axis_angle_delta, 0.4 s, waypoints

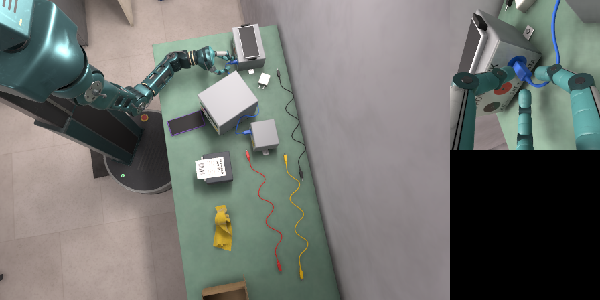R 409 417 48, 75 38 -55, -49 -24 -84, 31, tips 0 -24 152, 21 12 152, -20 12 152. Base. Camera 586 -197 1253, -6 19 -98, 96 29 0

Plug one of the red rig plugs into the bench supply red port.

position: -1.7 -0.9 1.7; rotation: 0.96 -0.17 0.21 0.1; gripper: 3.0; thumb: 0.0 0.1 0.0; index: -0.1 0.0 0.0; middle: 0.0 0.0 0.0
